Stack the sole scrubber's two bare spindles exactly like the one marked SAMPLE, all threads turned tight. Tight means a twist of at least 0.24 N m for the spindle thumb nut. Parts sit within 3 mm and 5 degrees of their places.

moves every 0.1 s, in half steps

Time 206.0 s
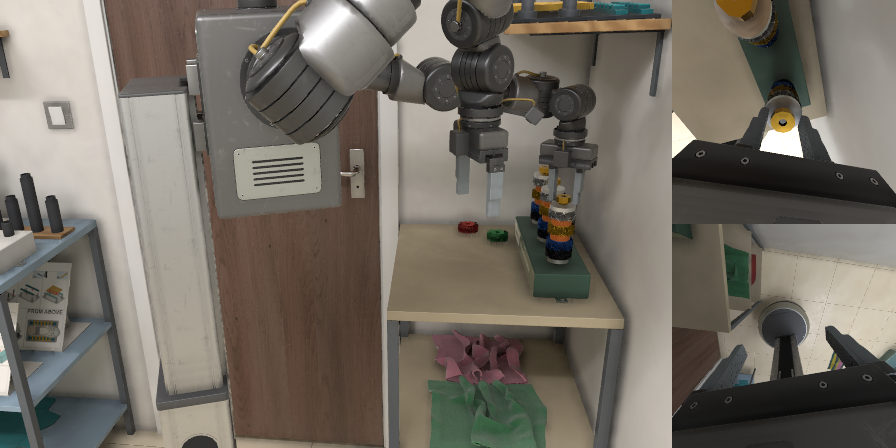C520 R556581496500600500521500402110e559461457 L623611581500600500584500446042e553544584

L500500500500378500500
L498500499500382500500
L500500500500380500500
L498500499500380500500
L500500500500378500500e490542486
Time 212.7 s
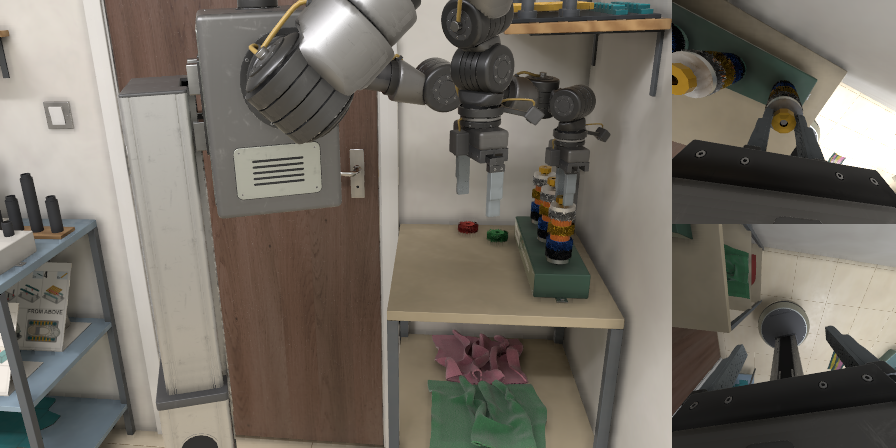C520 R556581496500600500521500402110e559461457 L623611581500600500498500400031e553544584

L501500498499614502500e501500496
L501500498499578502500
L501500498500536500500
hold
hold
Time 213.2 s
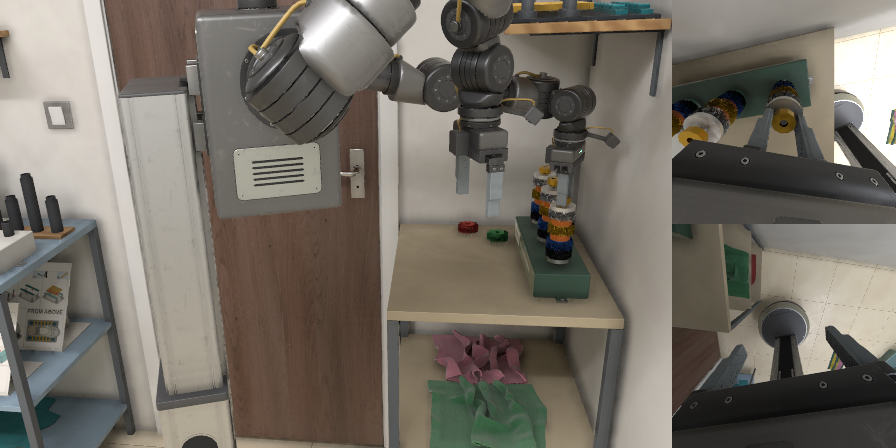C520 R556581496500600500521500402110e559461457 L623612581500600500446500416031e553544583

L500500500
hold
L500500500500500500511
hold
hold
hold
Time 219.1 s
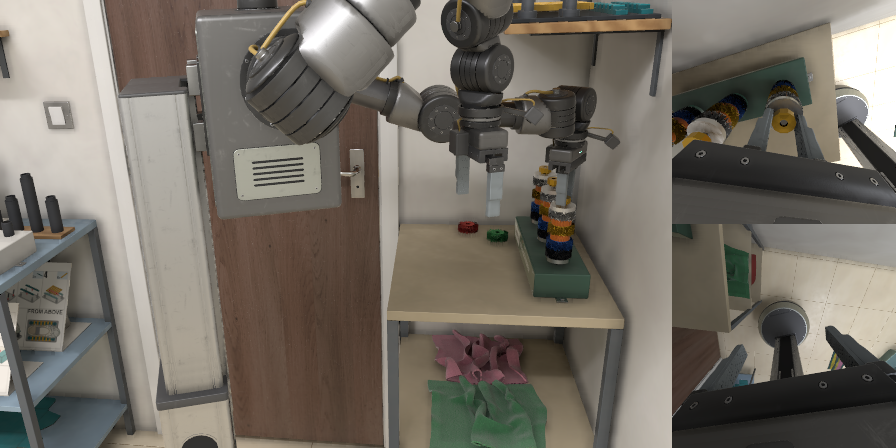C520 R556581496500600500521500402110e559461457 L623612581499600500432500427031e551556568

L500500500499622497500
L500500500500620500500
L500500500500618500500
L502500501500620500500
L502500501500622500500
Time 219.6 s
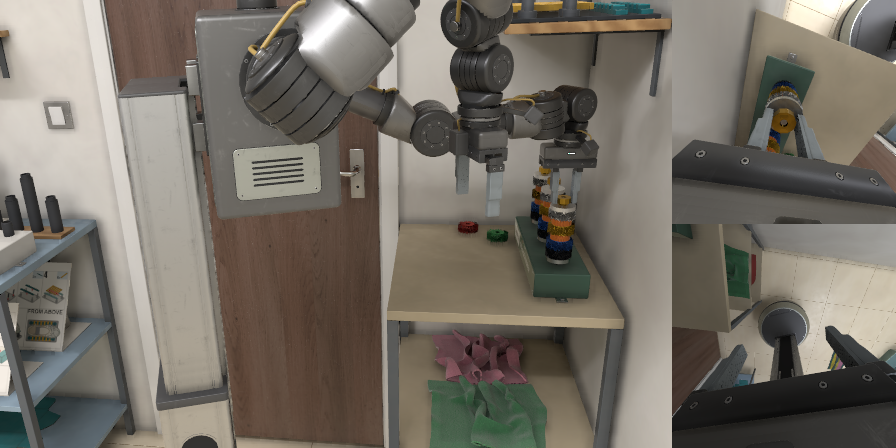C520 R556581496500600500521500402110e559461457 L623612581500600500401500517031e548564571

L502500501500622500500
L502500501500620500500
L502500501498618499500
L502500501498618499500
L504500500498620499500
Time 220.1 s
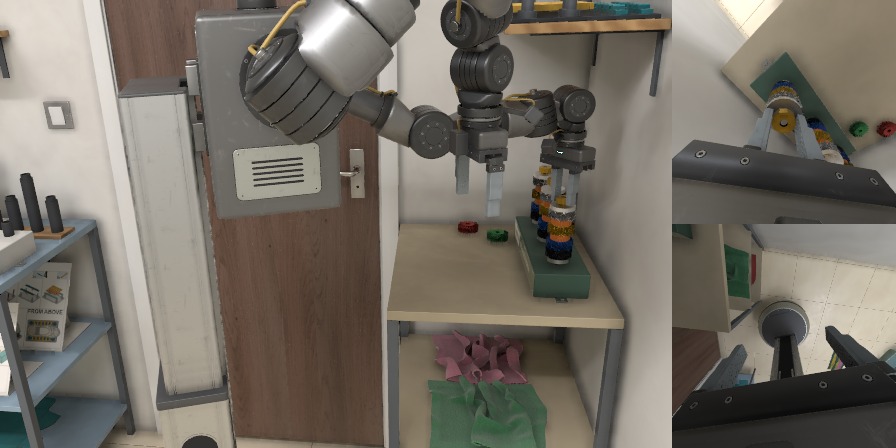C520 R556581496500600500521500402110e559461457 L623612581499600500460500592031e546567573

L504500500501622498500e506486513
L504500500501620498500e511472521
L504500500498620499500
L504500500498620499500
L503500499498620499500
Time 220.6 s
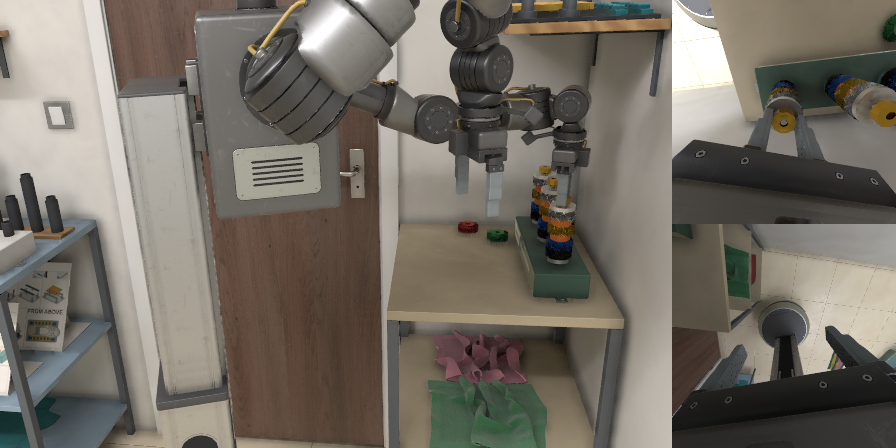C520 R556581496500600500521500402110e559461457 L623612581500600500555500583031e549561578

L503500497500620500500
L503500497500620500500
L503500497498620499500
L501500498498620499500
L501500498498618499500e509466510
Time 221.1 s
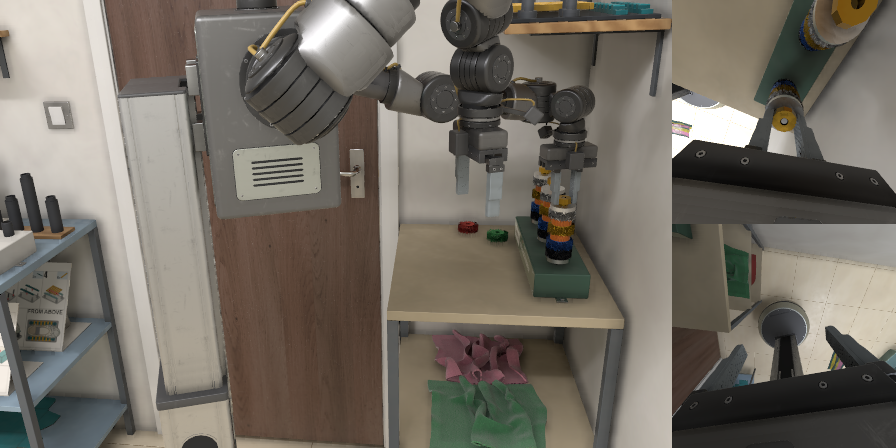C520 R556581495500600500521500402110e559461457 L623612581500600500600500499029e552550583

L502500501500620500500
L502500501500620500500
L504500501500604500500
L504500501500562500500
L504500501500524500500
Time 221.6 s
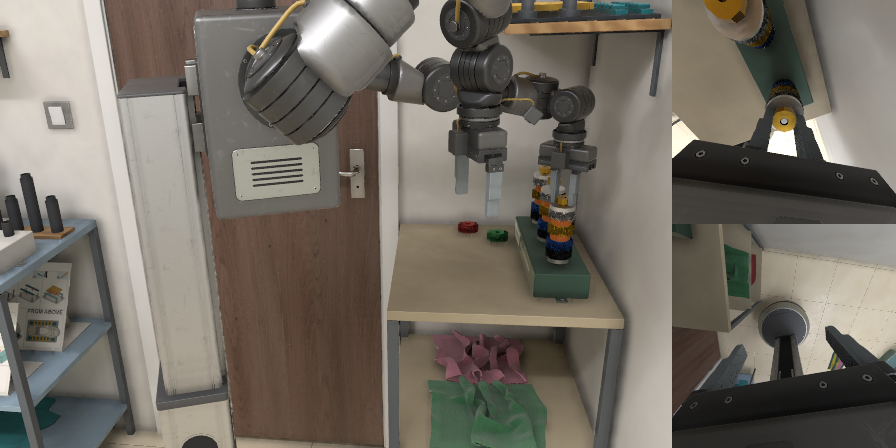C520 R556581495500600500521500402110e559461457 L623612581500600500571500430029e553544583

hold
hold
L504500501500524500500
L504500501500544500500e498506499
L504500501500540500500
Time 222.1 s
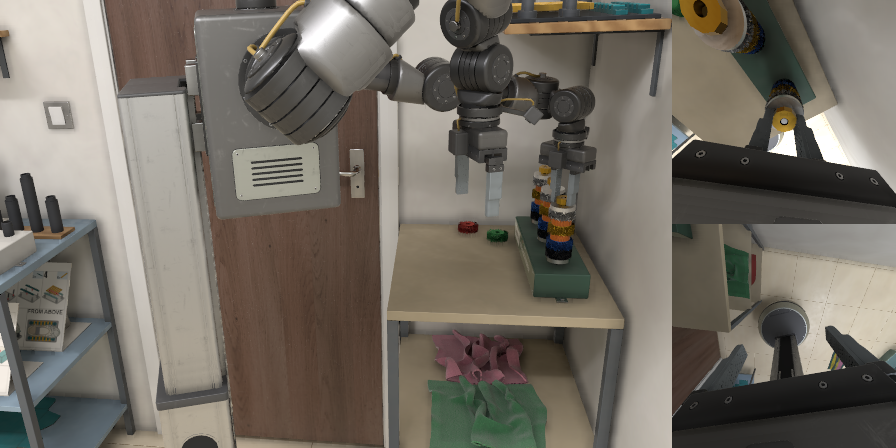C520 R556580495500600500521500402110e559461457 L622612581500600500557500418029e553544584

hold
hold
hold
L504500500500524500500
L504500500500546500500
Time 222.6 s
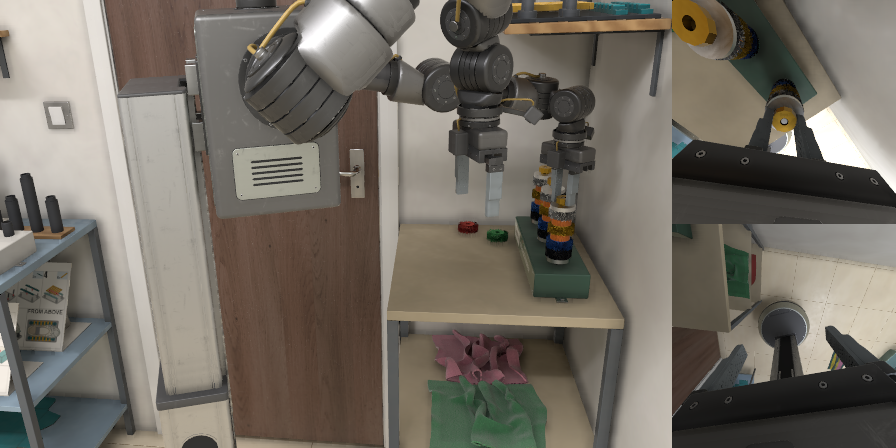C520 R556581496500600500521500402110e559461457 L623612581499600500546500411030e553544583

L504500500500542500500
hold
hold
hold
L501500498500502500511
hold
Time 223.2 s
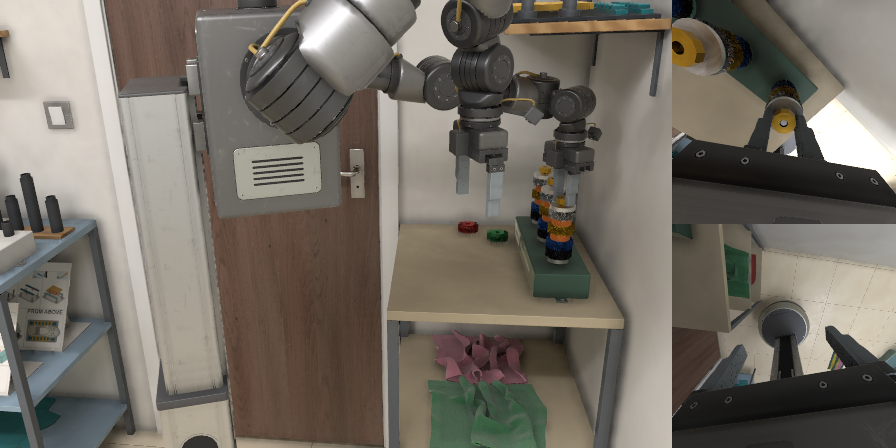C520 R556581496500600500521500402110e559461457 L623612581499600500534500406031e553543583

hold
hold
L498488499e499502502
L497468501e499504504
L499454502e501494503
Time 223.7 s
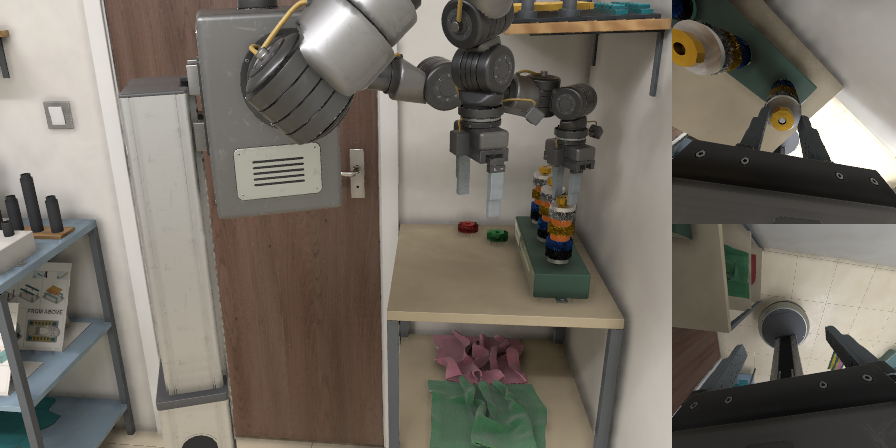C520 R556581496500600500521500402110e559461457 L623610581499600500533500406042e553543583

L500452500
L501462498
hold
hold
L497500501
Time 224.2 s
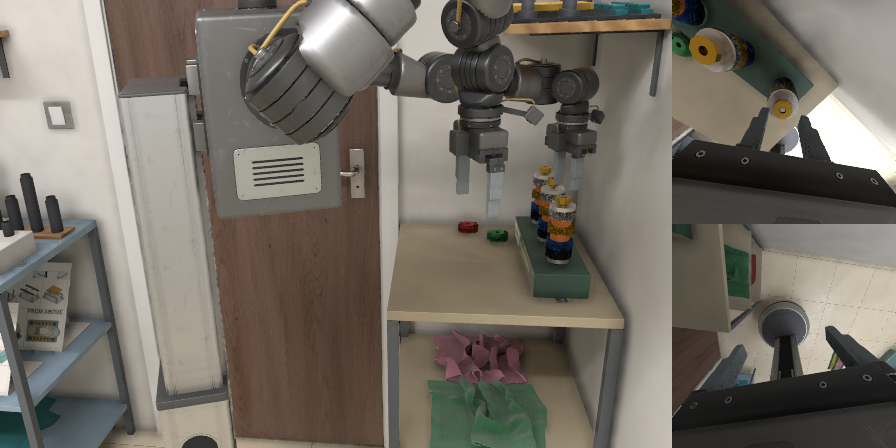C520 R556581496500600500521500402110e559461457 L623602581500600500533500406042e554540584

hold
hold
hold
L501500498e502490501
Le504478501
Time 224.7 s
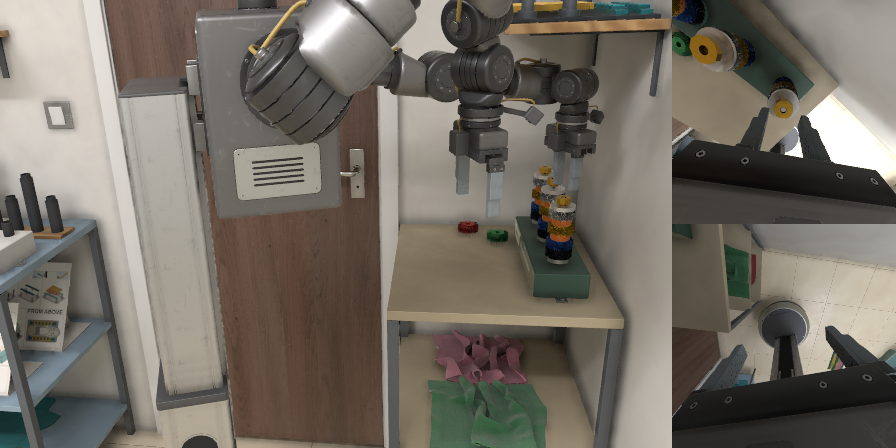C520 R556581496500600500521500402110e559461457 L623602581499600500533500406042e554540584

L500500500500498500500e503474503
L501498509500486500500e500488504
L500496517500468500500e497510507
L501494530502440501500e493524512
L502494539502418501500e492520516
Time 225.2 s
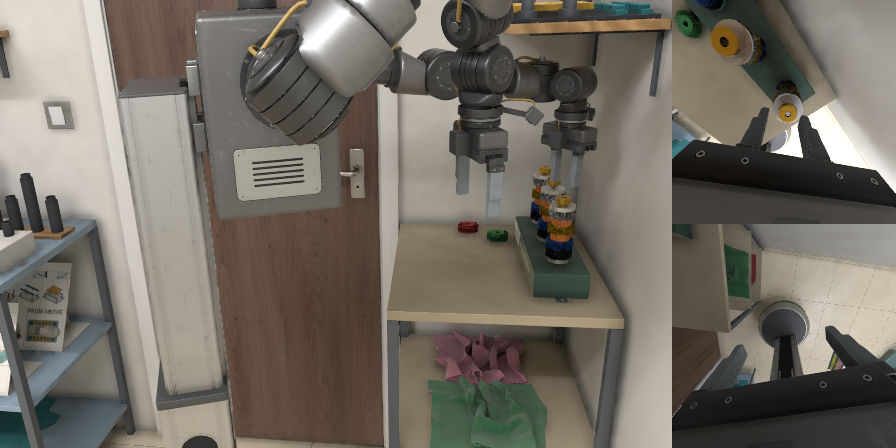C520 R556581496500600500521500402110e559461457 L623602585499600500557501418042e554539585

L505492544502404501500e494512515
L505490543503398499500
L502492539504396501500
L504492536502396501500e498496512
L503492531502396501500e496500509
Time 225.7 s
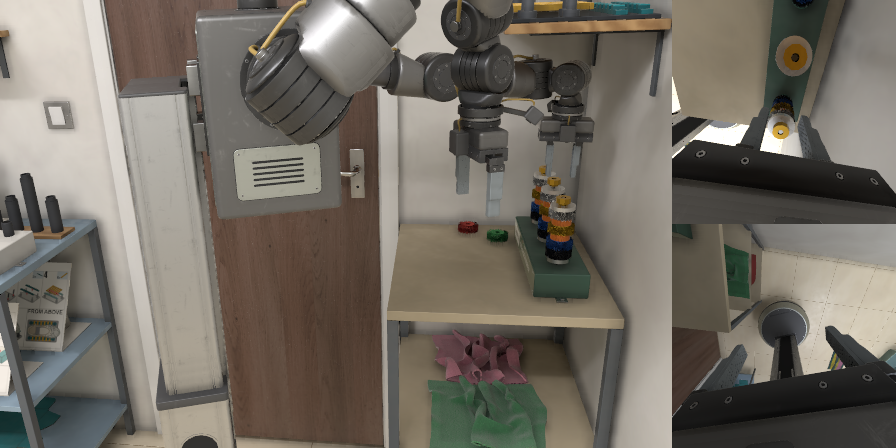C520 R556581496500600500521500402110e559461457 L624600594498600501598502479042e553541589

L503492531503396499500
L500494528504398501500
L501494526504396501500
L502494522504396501500
L503494520504398500500
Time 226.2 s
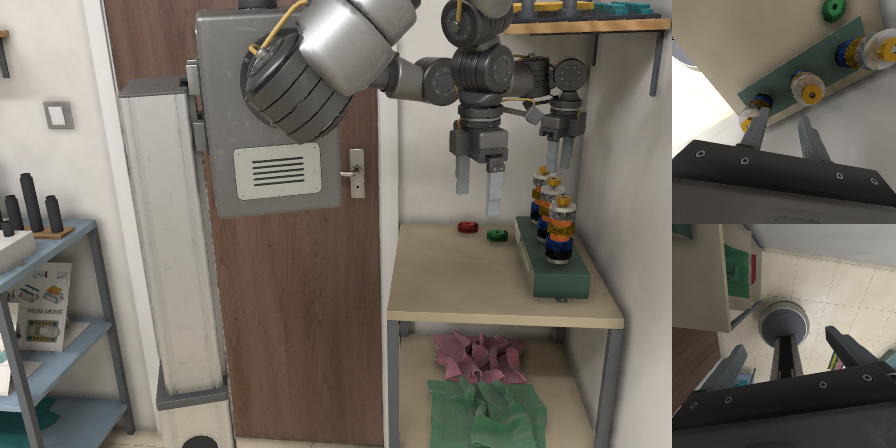C520 R556581496500600500521500402110e559461457 L625598601496600501573502568042e552543589

L501496520504398500500
L500496517504396501500
L499498515504398501500
L500496513504396501500
L498498512506398500500
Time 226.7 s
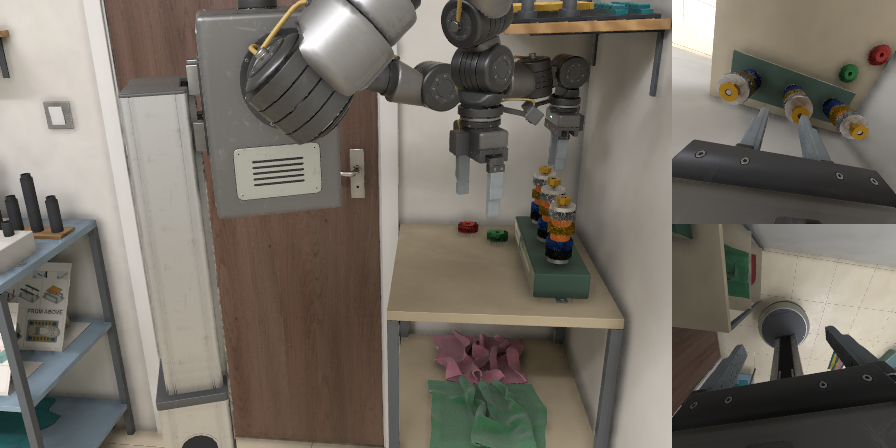C520 R556581496500600500521500402110e559461457 L625598605495600500496500600042e552545588

L498496512506396500500
L498498510506398502500
L499498508506398502500
L497498507506398502500
L495500507508398501500
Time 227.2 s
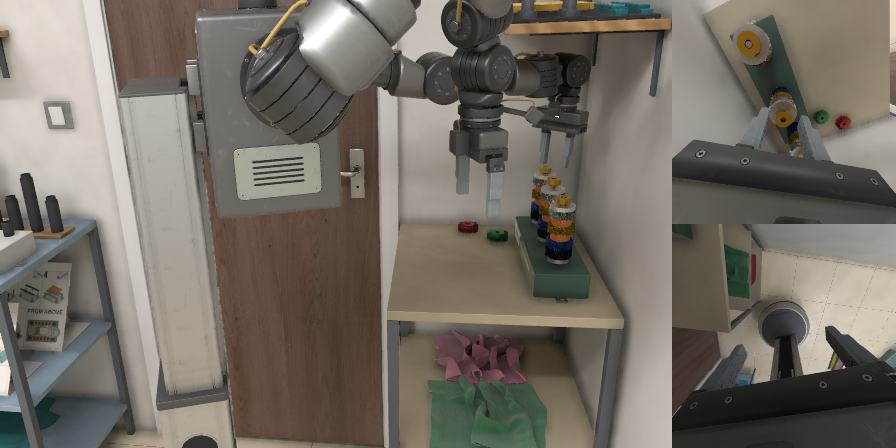C520 R556581496500600500521500402110e559461457 L624597607494600500422495563042e553541586

L495500507508396501500e508472495
L495500507508396501500e506480500
L495498507506396500500e501492503
L495500507506396500500e499496502
L495502507508396501500e499500504
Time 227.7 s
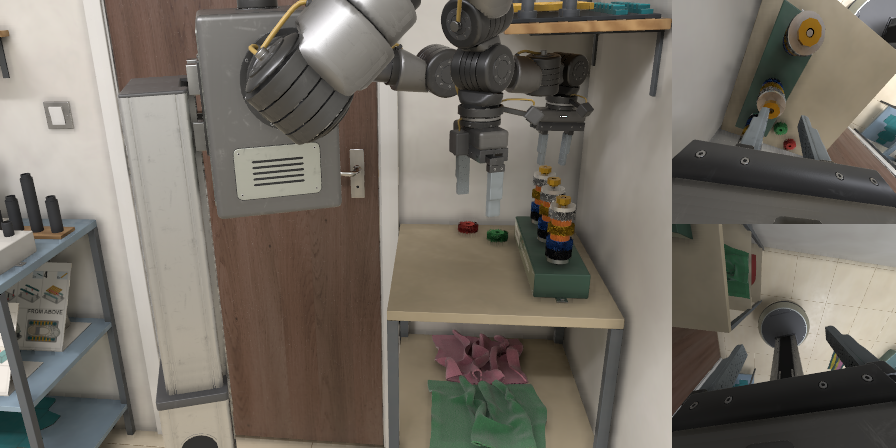C520 R556581496500600500521500402110e559461457 L623597609493600500402493481042e554537586

L496502505508396501500e499500502
L494502504508396501500e499506502
L495502502506396500500
L495502502507398498500e501506496
L497500503507398498500e498510495
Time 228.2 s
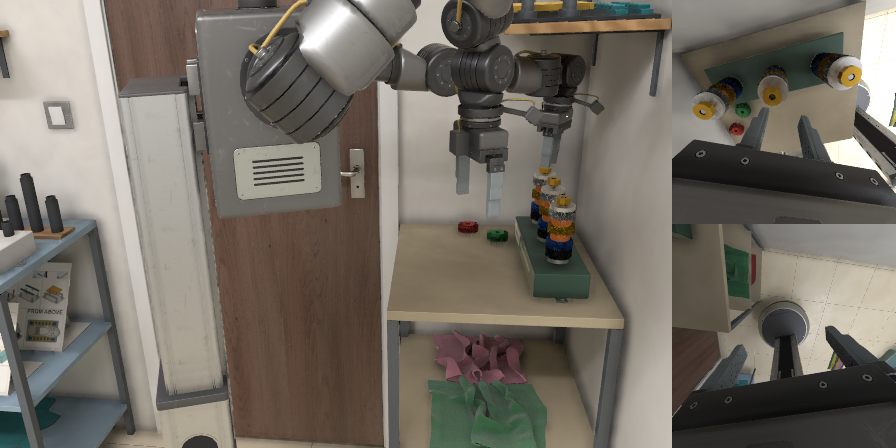C520 R556581496500600500521500402110e559461457 L622598610493600500450496413042e554537586

L496502505508396496500
L496500505508396496500
L497502503506398496500
L499502504504400495500
L499502504502410494500
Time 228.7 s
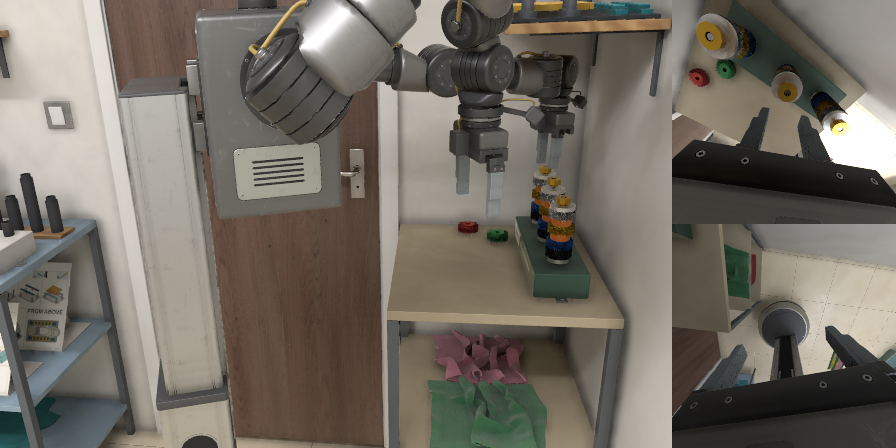C520 R556581496500600500521500402110e559461457 L622598611497600499532500405042e554537584

L499500504502426494500
L499500502502448494500
L500500500501466496500
L500500500501484498500
hold
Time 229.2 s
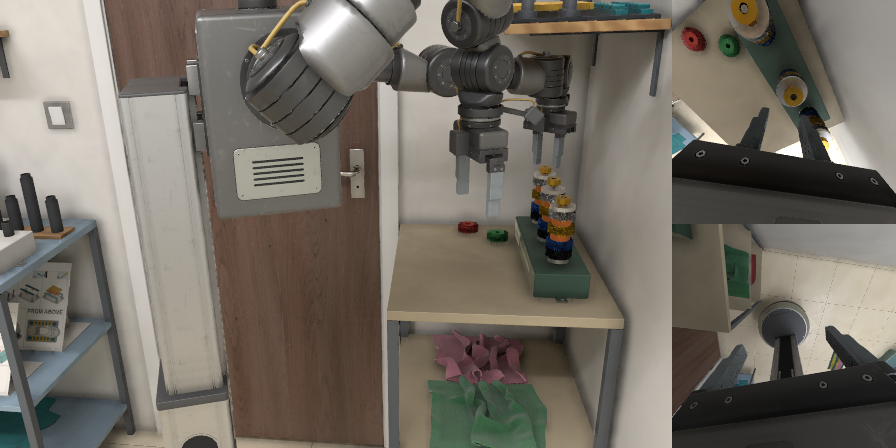C520 R556581496500600500521500402110e559461457 L622598611500600500562500422042e555537583

hold
hold
B506500500
B515500500
B520500500
B513500500
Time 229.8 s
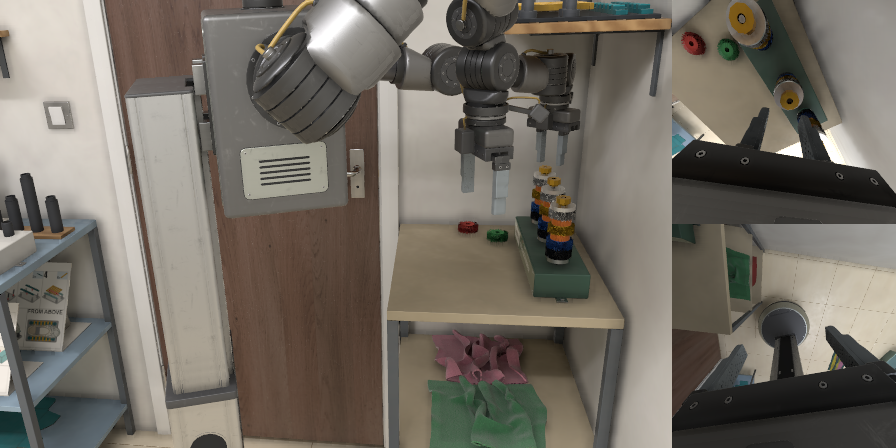C520 R558580496501600500521500402110e563461458 L624597612501600500562499422042e559537584

hold
hold
hold
hold
hold
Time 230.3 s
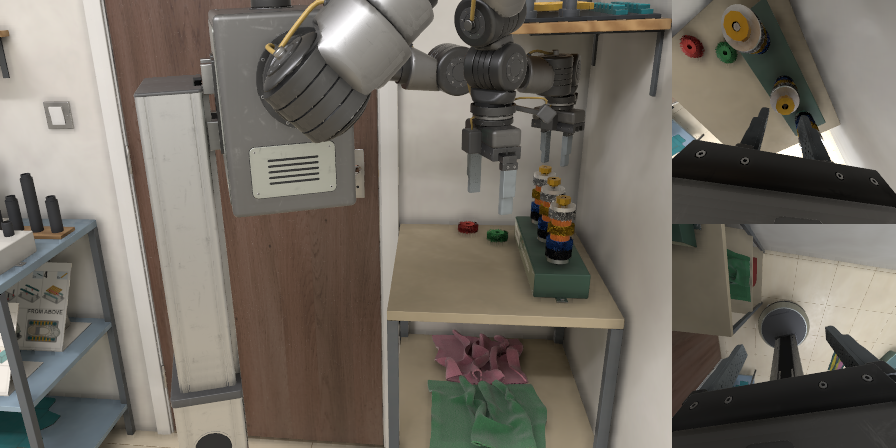C520 R560580497501600500521500402110e565461459 L626598612501600500562499422042e560537585

hold
hold
hold
hold
hold
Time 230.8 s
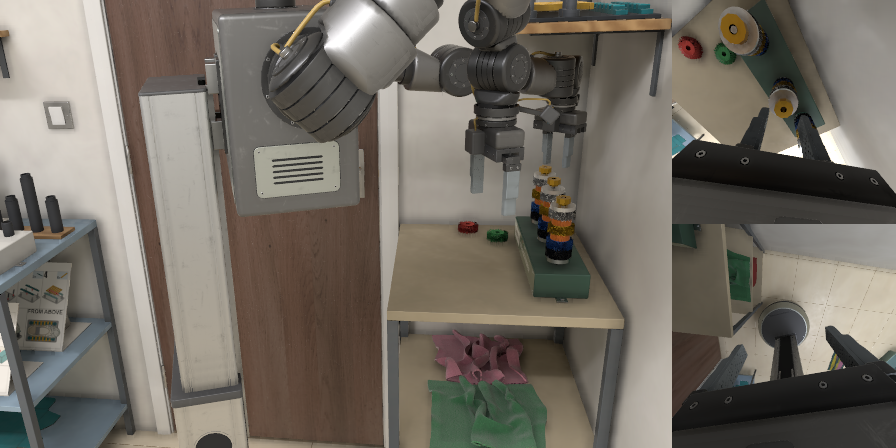C520 R562581497500600500521500402110e565461459 L628599613500600500562500422042e560537585

L496504499
L502512501
L504518501
L504516501
L500512500
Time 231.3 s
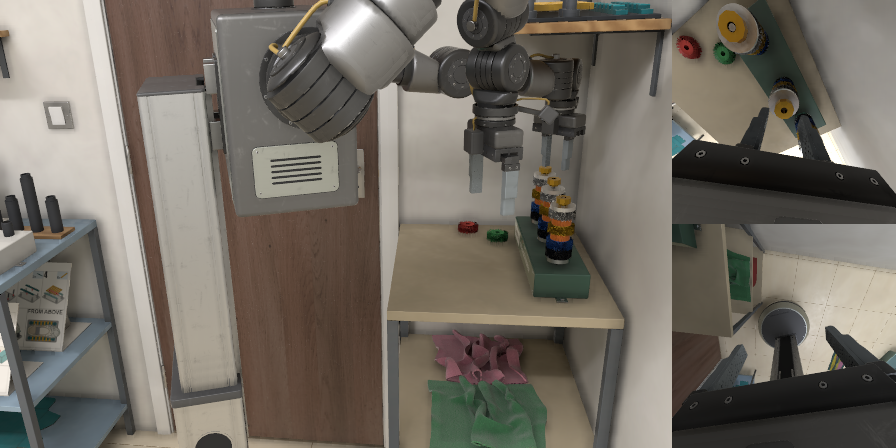C520 R562581497500600500521500402110e565461459 L628601613500600500562500422042e560538585

hold
L498500499
hold
hold
hold
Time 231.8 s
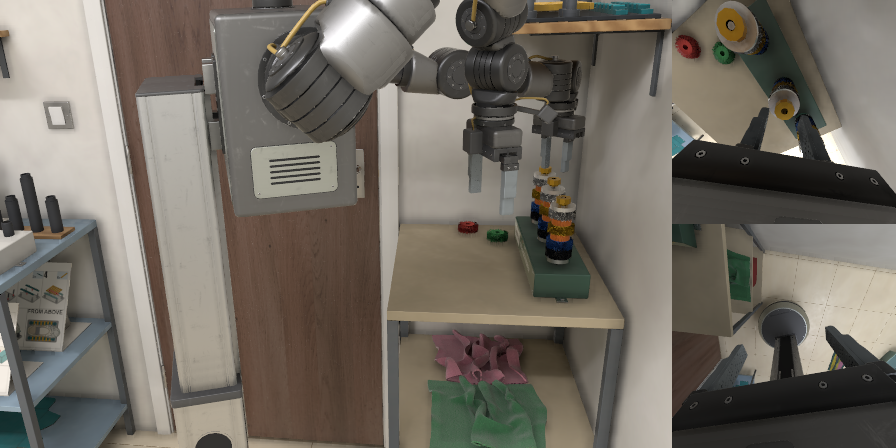C520 R561581497500600500521500402110e565461459 L627602613500600500562500422042e560539585

hold
L498518499
L500538500502500501500
L500548500
L502538501
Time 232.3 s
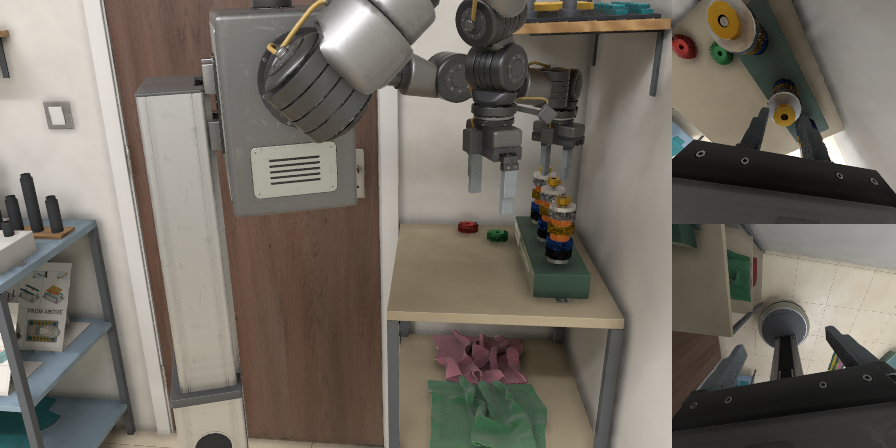C520 R561581497500600500521500402110e565461459 L627607613500600500562501422042e559541585

L500524500
hold
hold
L501498498500500500478
hold
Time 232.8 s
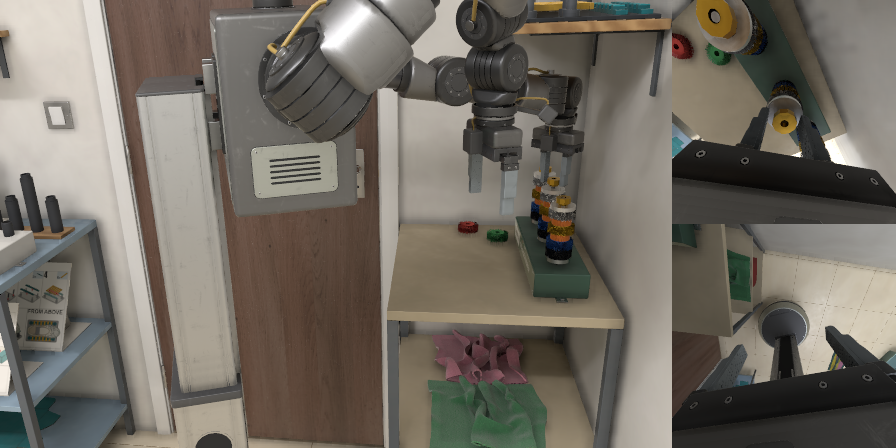C520 R562581497500600500521500402110e565461459 L627610613500600500562501422042e559542585

hold
hold
hold
hold
L499500502500508500500
L499500502500544500500
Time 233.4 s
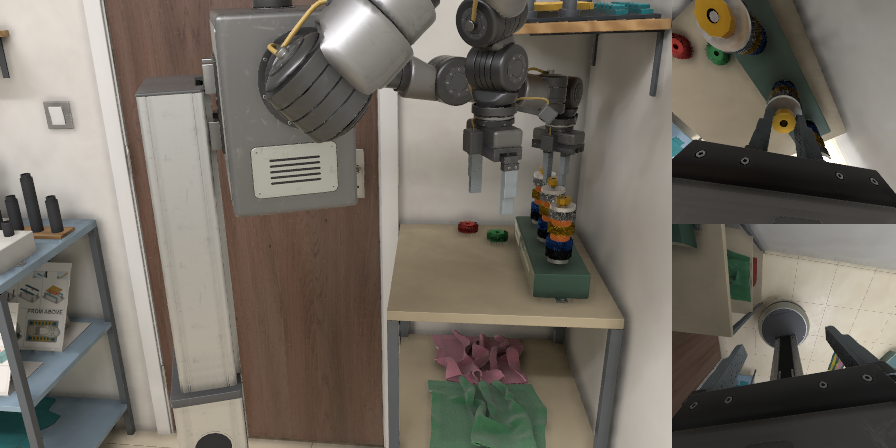C520 R562581497500600500521500402110e565461459 L628610612500600500561501421029e559542586

L499500502500588500500e494526500
L499500502500616500500
L499500502500624500500
L499500502500624500500
L499500502500624500500
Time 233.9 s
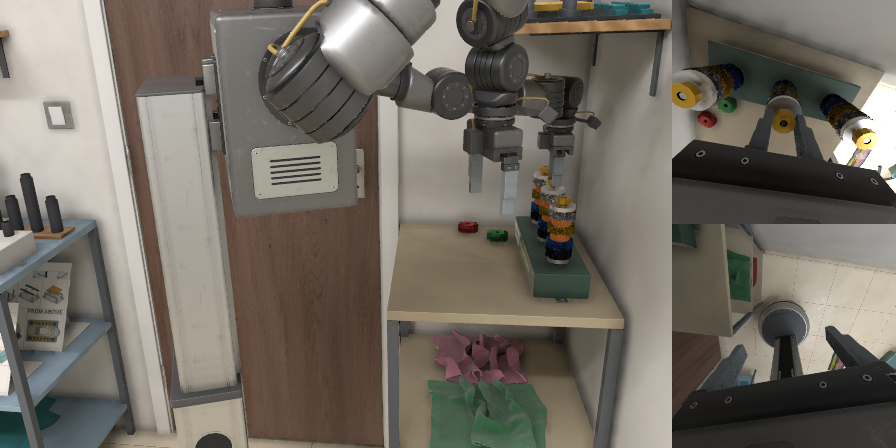C520 R562581497500600500521500402110e565461459 L628610612500600500480500402029e557550586

L499500502500622500500
L499500504500624500500
L499500504500624500500
L500500504500624500500
L500500504500624500500
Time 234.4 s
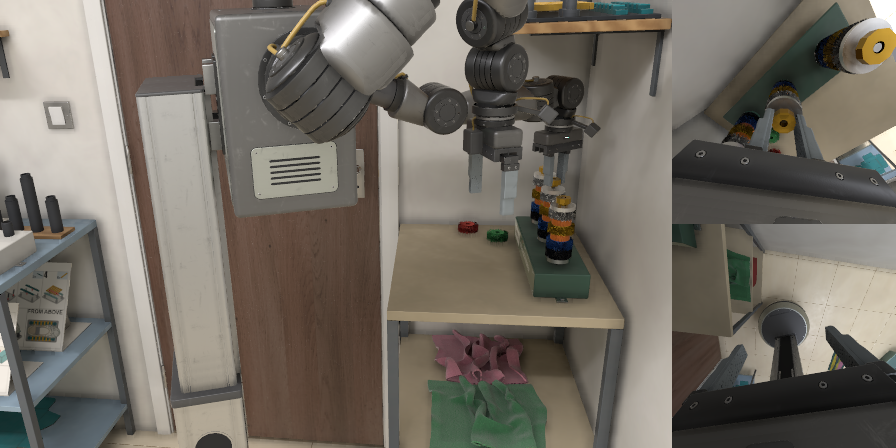C520 R562581497500600500521500402110e565461459 L627610612500600500406500465029e553558589

L500500504500626500500
L500500504500624500500e497490525
L500500504500624500500
L502500505500622500500
L502500505502624501500
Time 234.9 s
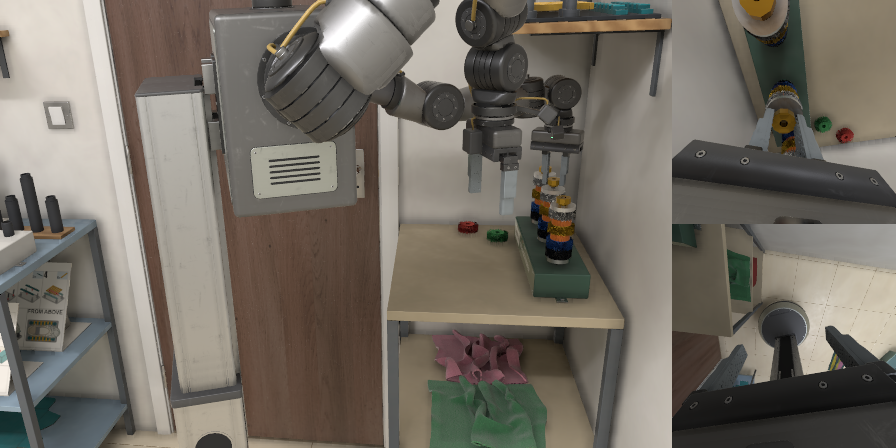C520 R561581497500600500521500402110e565461459 L627610612500600500421500561029e553556594

L502500505502624501500
L502500505502624501500
L503500503500624500500
L503500503500624500500
L503500503500624500500e505478504
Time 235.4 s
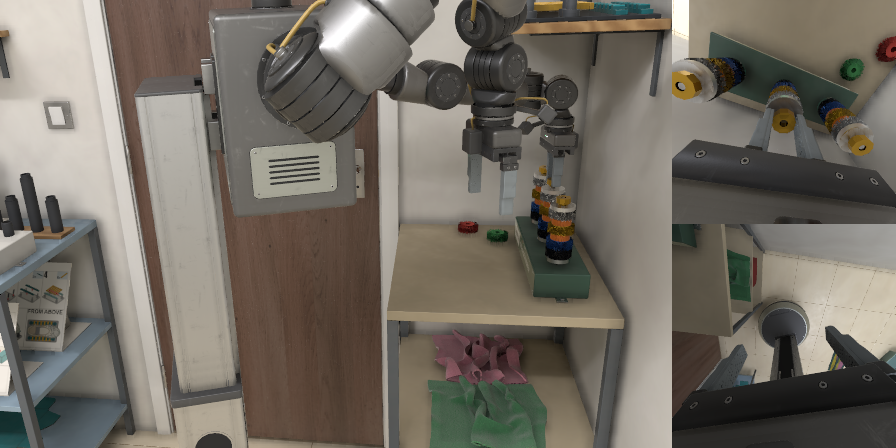C520 R561581497500600500521500402110e565461459 L627610612500600500510500599029e555545598

L503500503500624500500e499496502
L503500503500626500500e500500500
L504500501500626500500e498500499
L502500501500622500500
L502500501500624500500e500500500
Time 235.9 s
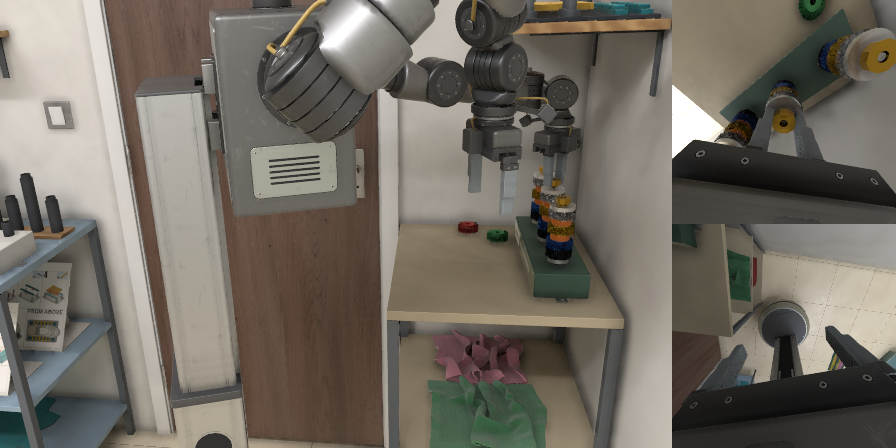C520 R561581497500600500521500402110e565461459 L627611613500600500585500552029e555544598

L502500501500624500500e500502500
L502500501500624500500e501502498
L502500501500622500500e498502499
L502500501500622500500
L500500500500624500500e499498502
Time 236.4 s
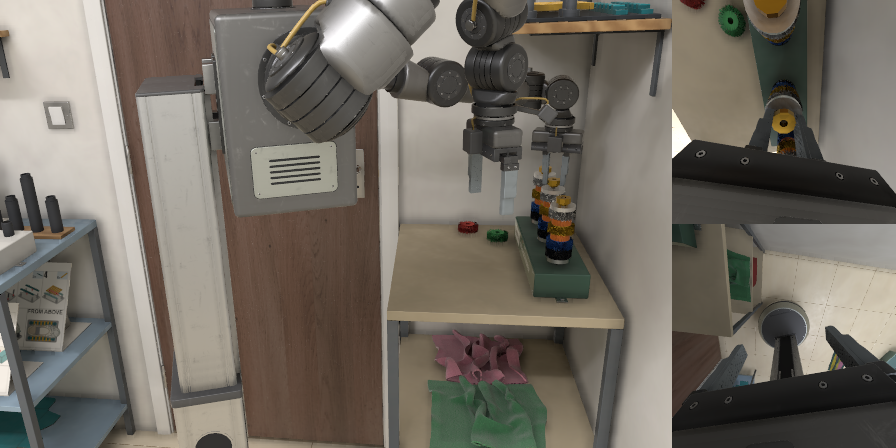C520 R562581497500600500521500402110e565461459 L628611613500600500584500446029e555544598

L500500500500624500500e497504501
L499500502500624500500e500504500
L499500502500616500500
L499500502500578500500
L499500502500536500500
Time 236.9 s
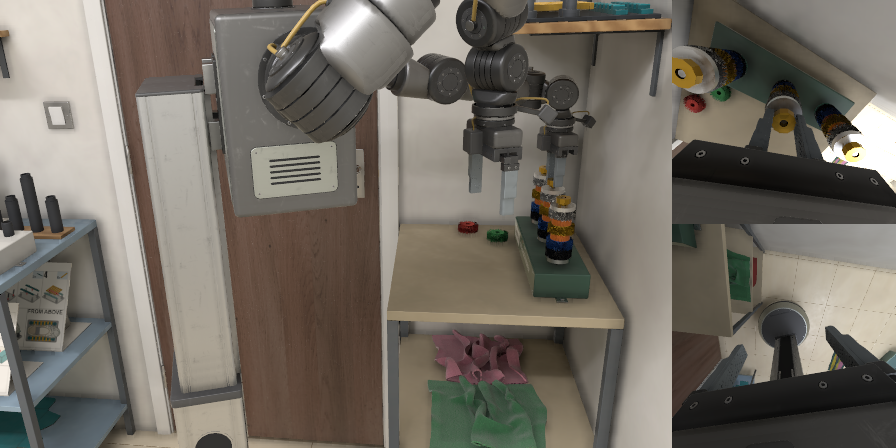C520 R562581497500600500521500402110e565461459 L628611612500600500512500401029e555543598

hold
hold
hold
L499500502500498500513
hold
hold
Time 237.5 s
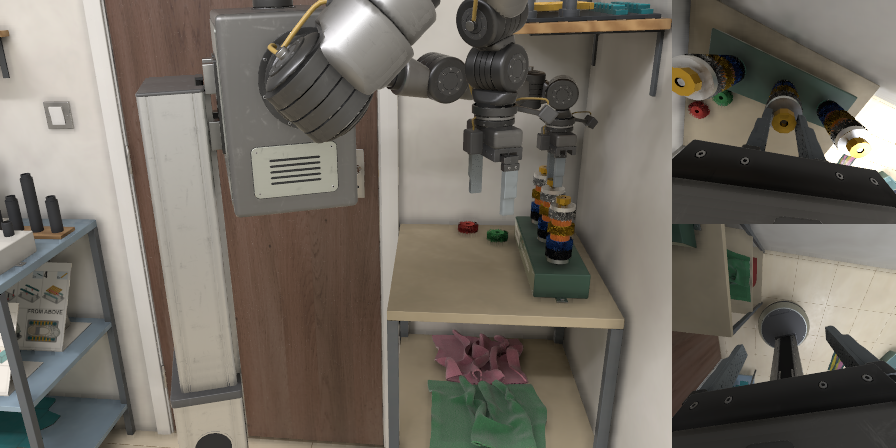C520 R562581497500600500521500402110e565461459 L628611612500600500504500400040e555543598

hold
L500500500500476500500
L501500498500432500500
L501500498500396500500e494532493
L499500497500378500500
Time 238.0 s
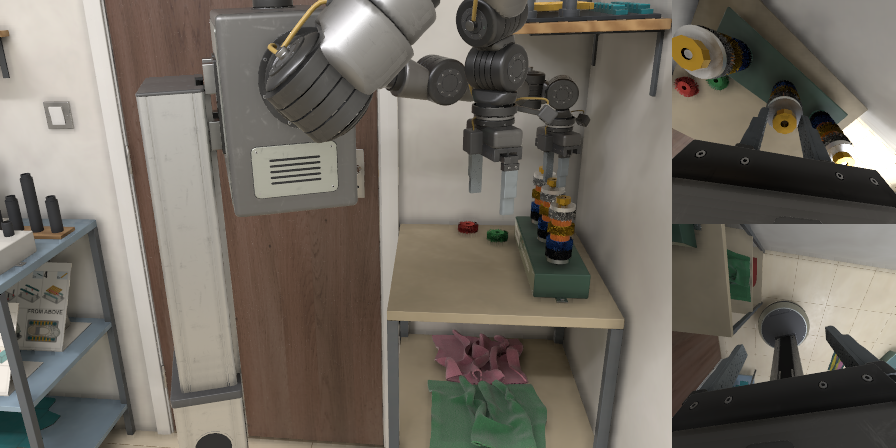C520 R562581497500600500521500402110e565461459 L628611613500600500539500408042e555545598

L498500499500376500500
L498500499500376500500
L501500498500376500500
L501500498500376500500
L501498498502376501500
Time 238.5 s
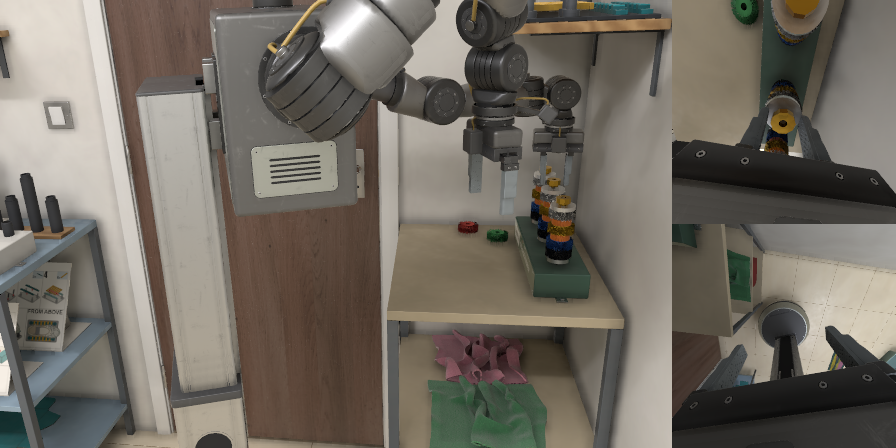C520 R562581497500600500521500402110e565461459 L628611613500600500599500486042e553555594

L499500497502378501500
L499500497500378500500
L500500500500378500500
L500500500500378500500
L500500500502378501500
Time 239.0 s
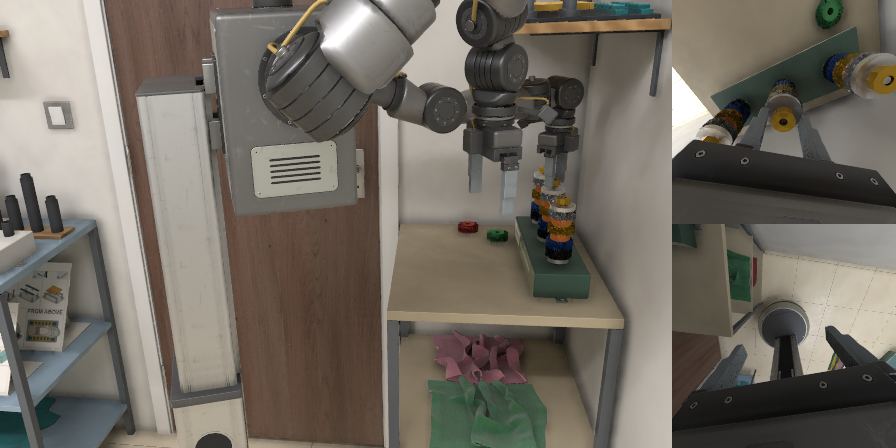C520 R562581497500600500521500402110e565461459 L628611612500600500564500577042e553557590

L498500499502376501500
L500498500500376500500e517470483
L500498500500376500500
L500498500500378500500
L500498500502378501500
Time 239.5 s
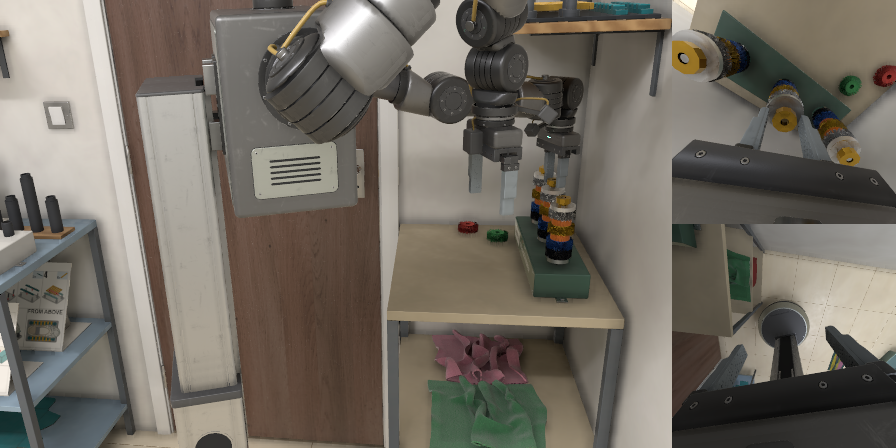C520 R562581497500600500521500402110e564461458 L628611612500600500467500594042e557550586

L500498500502378501500
L500500500500378500500e506476496
L498500499501378498500e503496499
L498500499500376500500e500500500
L500498500500376500500e500500500
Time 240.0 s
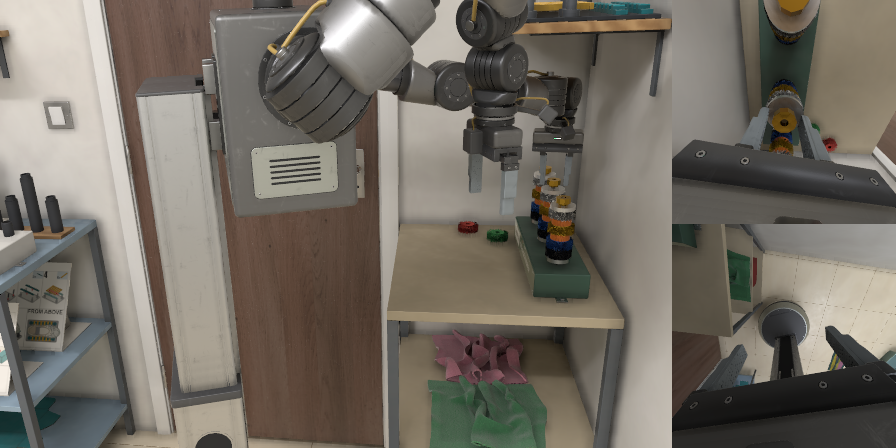C520 R562581497500600500521500402110e565461459 L627611612500600500405500531042e559545585

L500500500500376500500e501496503
L500500500500376500500e498504499
L500500500500402500478
L500500500500446500500
hold
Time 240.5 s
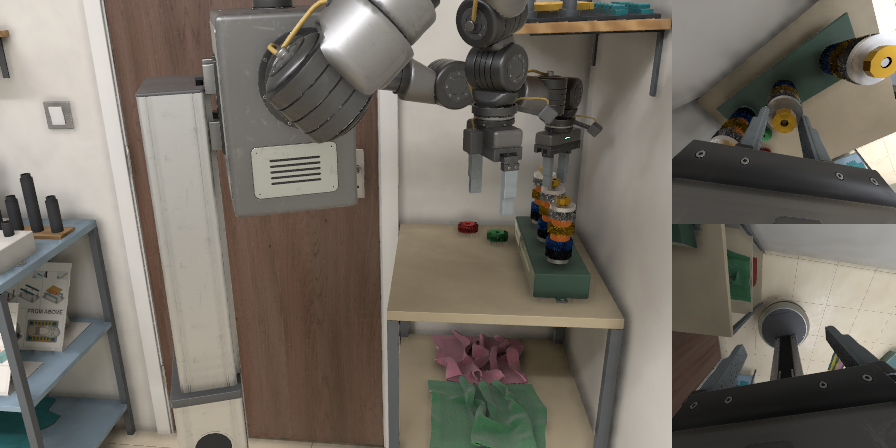C520 R562581497500600500521500402110e565461459 L627611612500600500419500441040e559544585

hold
hold
hold
hold
L502500501501546498500
L502500501501592498500
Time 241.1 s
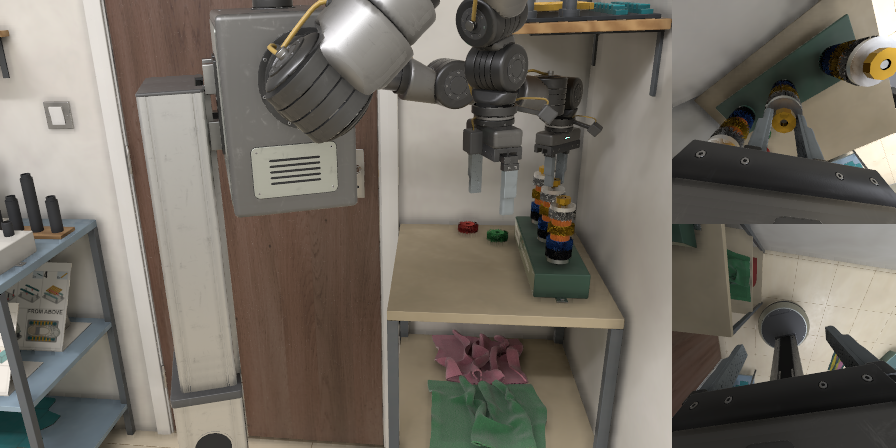C520 R562581497500600500521500402110e565461459 L627611612500600500415500447030e559544585

L502500501500622500500e485546505
L502500501500624500500
L502500501500626500500
L502500501501626498500
L502500501501626498500
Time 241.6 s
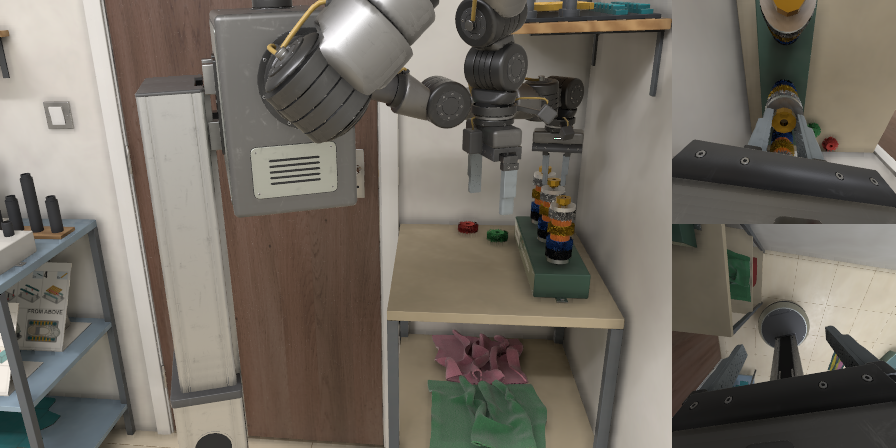C520 R561581497500600500521500402110e564461459 L627611612500600500410500543030e555555588

L502500501500624500500
L501500498499624502500
L501500498500624500500
L500500500500624500500
L500500500500624500500
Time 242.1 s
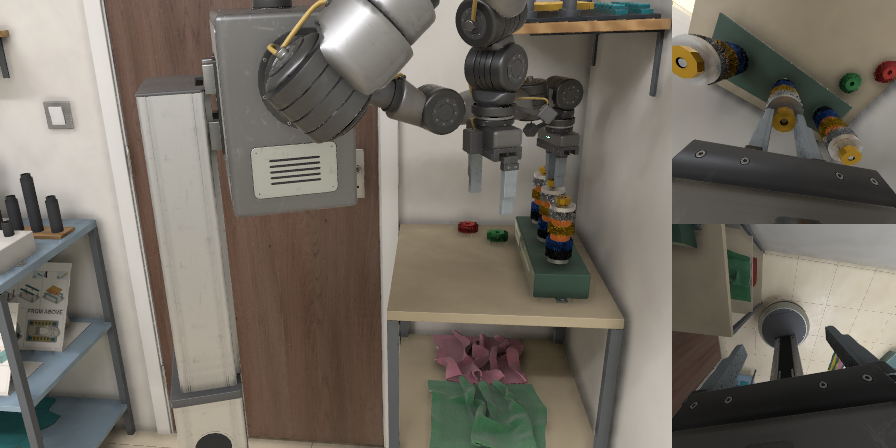C520 R562581497500600500521500402110e565461459 L628611612500600500490500600029e553558591

L500500500500624500500
L500500500502624501500
L500500500502622501500
L500500500500622500500
L502500501500622500500
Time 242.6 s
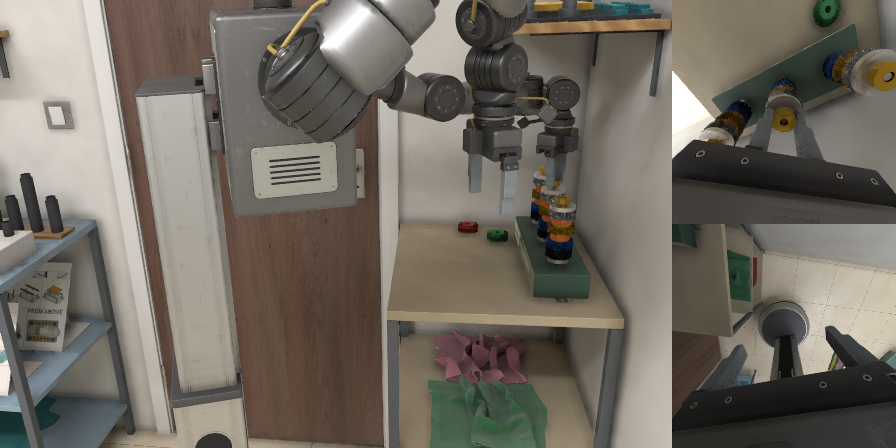C520 R561581497500600500521500402110e565461459 L627611612500600500580500560029e554551596

L502500501502624501500
L502500501502622501500e504472506
L502500501500622500500e504486501
L502500501500622500500e500502500
L502500501500624500500e500498500
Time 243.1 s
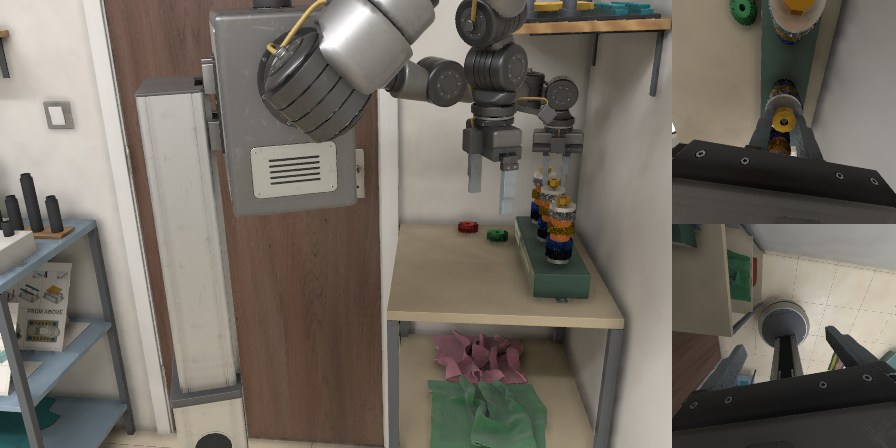C520 R561581497500600500521500402110e565461459 L627611612500600500593500463029e555545598

L502500501500622500500e500500500
L502500501500624500500e500500500
L502500501500624500500e500498500
L502500501500616500500
L502500501500578500500
